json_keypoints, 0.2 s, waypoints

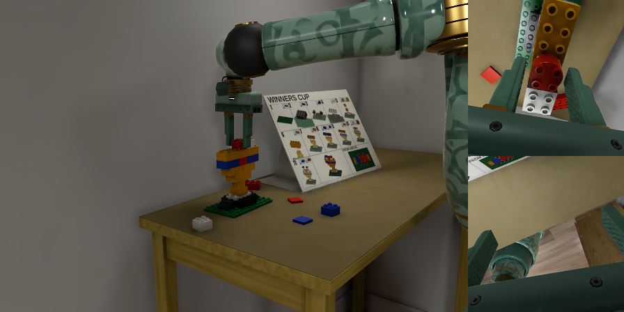R 544 -362 1187, 0 0 -100, 0 -100 0, 110. L 567 271 965, 1 2 -100, 96 26 1, 41. Base. Camera -269 876 1134, 80 -57 -19, -58 -81 -2
{"right": {"points": [543.8, -361.7, 1307.2, 543.7, -296.6, 1187.2, 543.6, -426.6, 1187.1]}, "left": {"points": [565.7, 268.3, 1085.3, 596.5, 278.7, 965.8, 537.2, 262.4, 964.9]}, "base": [0.0, 0.0, 0.000]}

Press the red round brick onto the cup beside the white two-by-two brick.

{"right": {"points": [543.3, -361.5, 1307.9, 543.2, -296.4, 1188.0, 543.2, -426.4, 1187.9]}, "left": {"points": [565.3, 268.1, 1085.7, 596.9, 279.3, 966.3, 536.1, 262.6, 965.2]}, "base": [0.0, 0.1, 0.000]}
